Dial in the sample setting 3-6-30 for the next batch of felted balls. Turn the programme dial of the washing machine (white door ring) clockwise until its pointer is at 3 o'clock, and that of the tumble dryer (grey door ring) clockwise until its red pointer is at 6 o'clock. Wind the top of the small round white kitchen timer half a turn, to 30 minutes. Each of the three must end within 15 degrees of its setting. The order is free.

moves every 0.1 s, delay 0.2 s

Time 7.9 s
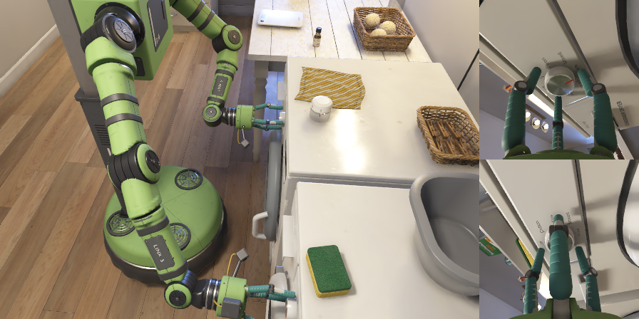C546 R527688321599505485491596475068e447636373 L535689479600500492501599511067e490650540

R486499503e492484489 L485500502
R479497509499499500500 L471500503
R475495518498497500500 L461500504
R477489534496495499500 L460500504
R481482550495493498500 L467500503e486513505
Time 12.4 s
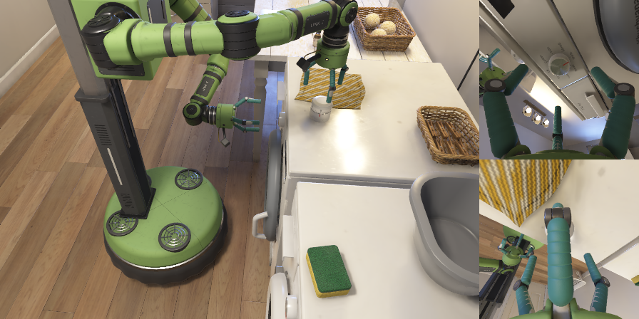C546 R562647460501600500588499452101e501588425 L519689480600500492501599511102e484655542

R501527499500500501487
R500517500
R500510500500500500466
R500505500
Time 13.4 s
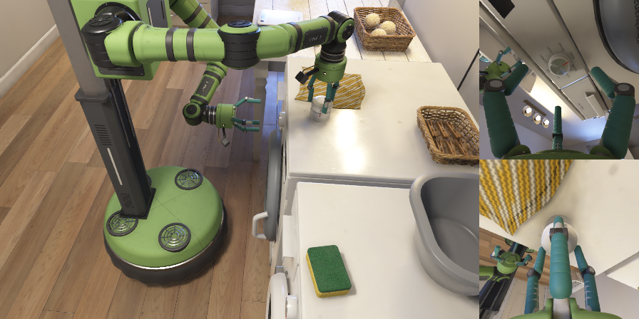C546 R562656459500600500588500452060e502594425 L519689480600500492501599511102e484655542

R500518498500518500500
R500518498500537500500
R500518498500554502500e500505500 Le501500500
R500518498500565502500e500503501
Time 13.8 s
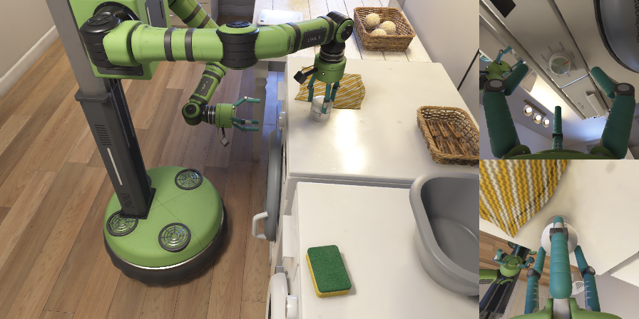C546 R562657459502600501579499439061e502595425 L518688480600500492501599511102e484655542

R500517498500570502500
R500516498500572502500
R500516498500572502500
R500516498501572502500
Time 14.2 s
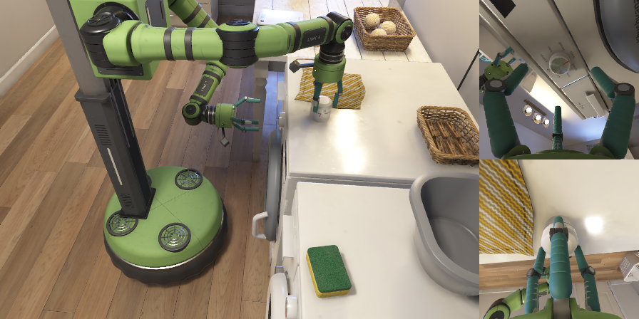C546 R562657459502600500516500401061e502594425 L518688480600500492501599511102e485655541

R500516498501572502500e500504500
R500516498501573502500e500501501
R500516498500573502500
R500516498500573502500
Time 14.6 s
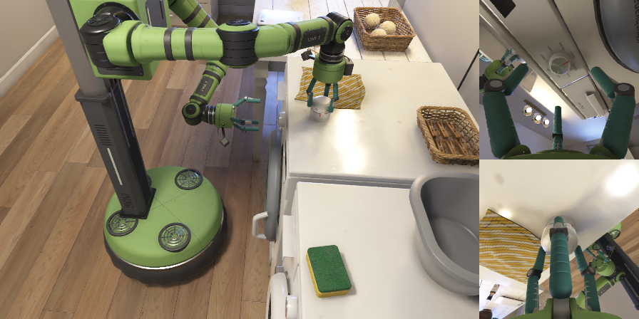C546 R563657459502600501439501421061e502593425 L518688480600500492501599511102e485655541

R500516498500573502500
R500516498500572502500
R500516498500568502500e499503501
R500515498500561502500e499502501
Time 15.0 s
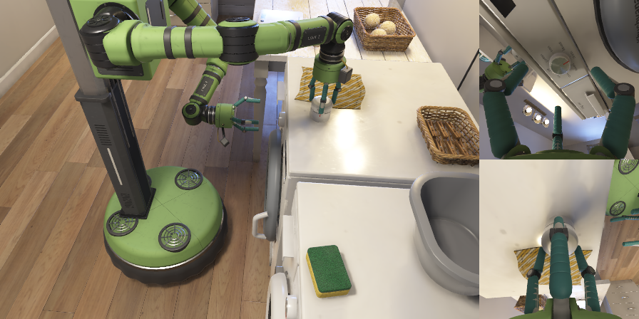C546 R563657459502600500400502490060e502593426 L518688480600500492501599511102e485655542

R500515498500548502500e500502502
R500514498500534502500
R500508499500519502500
R500502499500509501517
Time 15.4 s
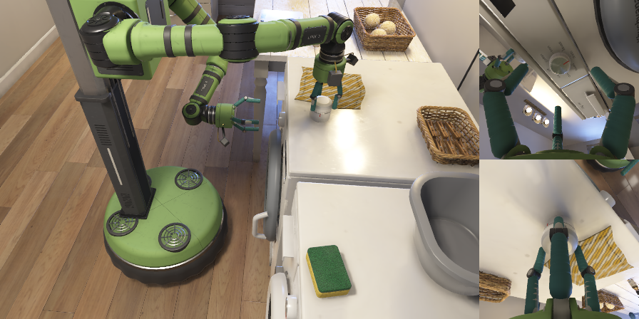C546 R563657459501600500412501547060e502591426 L518688480600500492501599511102e485655541

R500500499
R500499499
hold
hold
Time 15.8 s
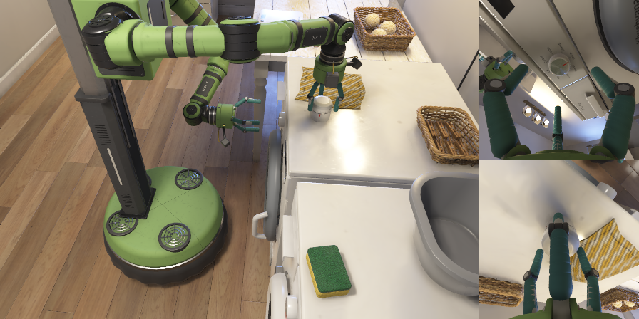C546 R563658459500600500416500554078e501591426 L519689480600500492501599511102e485655542

hold
hold
hold
hold
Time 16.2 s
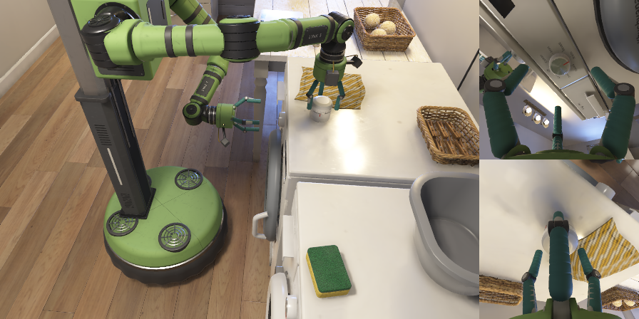C546 R563657459500600500416500554078e501591426 L519689480600500492501599511102e485655542

hold
hold
hold
R500494500500500500524
R500485500
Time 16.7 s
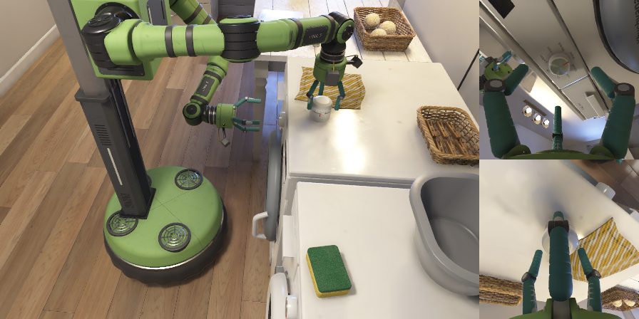C546 R563657459500600500416500554078e501591426 L519689480600500492501599511102e485655542

R500471500
R500461500
R500460500
R499467500
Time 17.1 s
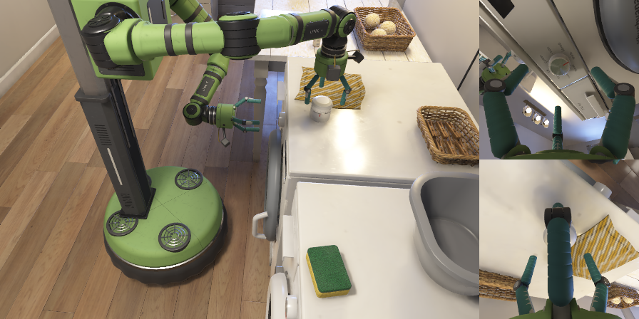C546 R563649459501600500416500554102e501587426 L519689480600500492501599511102e485655542

R499479501
R500490500
hold
hold
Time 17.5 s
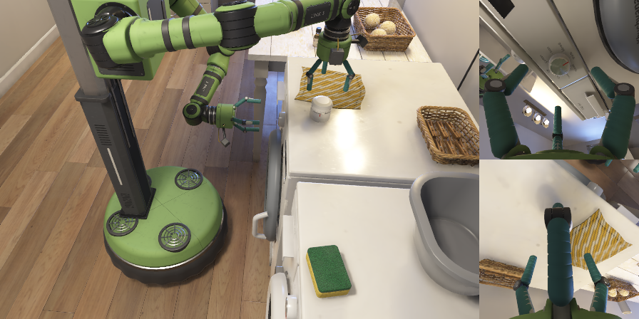C546 R562640459501600500416500554102e500583426 L519689480600500492501599511102e485655541

hold
hold
hold
hold
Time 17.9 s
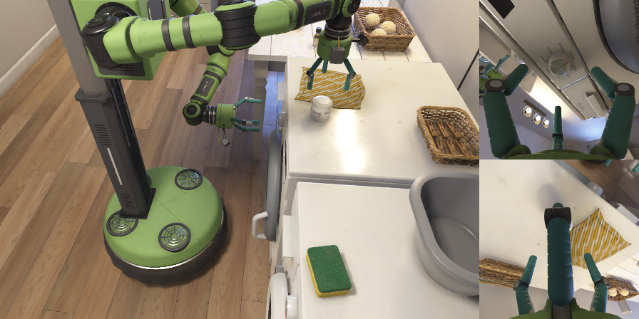C546 R562640459500600500416500554102e500583427 L519689480600500492501599511102e485655541

hold
hold
hold
hold
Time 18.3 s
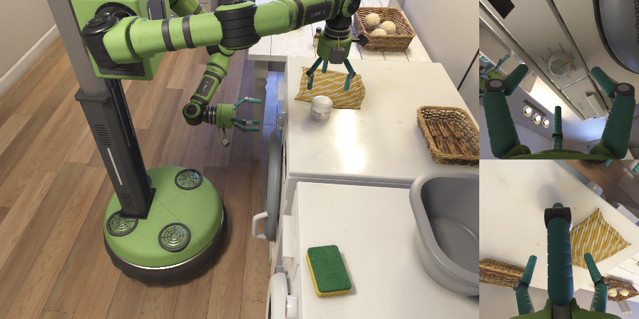C546 R562640459500600500416500554102e500583427 L519689480600500492501599511102e485655541

hold
hold
hold
hold
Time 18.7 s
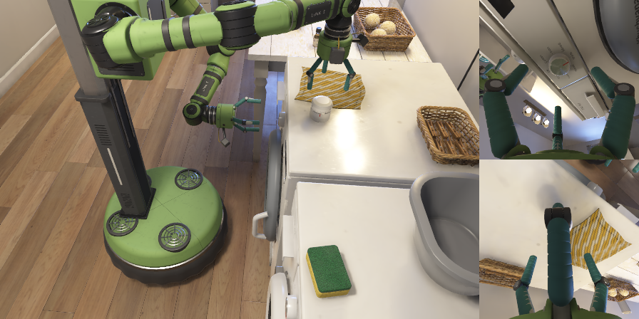C546 R562641459500600500416500554102e500583427 L519689480600500492501599511102e485655541

hold
hold
hold
hold
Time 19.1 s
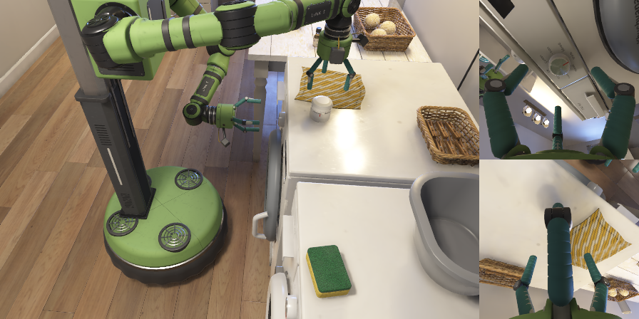C546 R562640459500600500416500554102e500583427 L519689480600500492501599511102e485655541

done
